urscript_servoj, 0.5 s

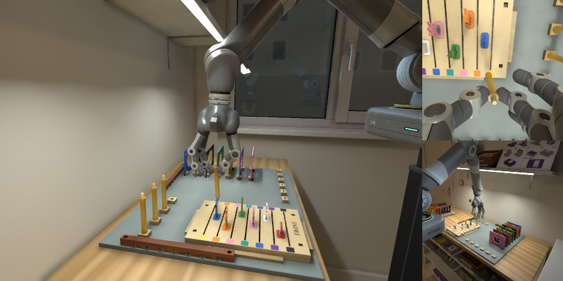R joints 25 41 30 103 -43 48 23, 616 -18 149, 4 -1 -100, 97 -24 4, 7, tips 0 -16 176, 30 37 178, 0 14 180, -30 37 178. Torso joints 833. Base. Camera 652 612 361, -3 -98 -21, -100 3 1
servoj([0.4289, 0.7160, 0.5193, 1.8057, -0.7586, 0.8381, 0.4068])
rq_move(242)
set_thumb([0.000, -0.016, 0.176])
set_index([0.030, 0.037, 0.178])
set_middle([0.000, 0.014, 0.180])
set_ring([-0.030, 0.037, 0.178])
set_torso([0.833])
set_base([0.000, 0.000, 0.0000])

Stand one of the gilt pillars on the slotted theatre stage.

servoj([0.4189, 0.4938, 0.5177, 2.2110, -0.7055, 0.5744, 0.6268])
rq_move(255)
set_thumb([0.000, -0.009, 0.174])
set_middle([0.000, 0.001, 0.175])
set_base([0.000, 0.000, -0.0003])
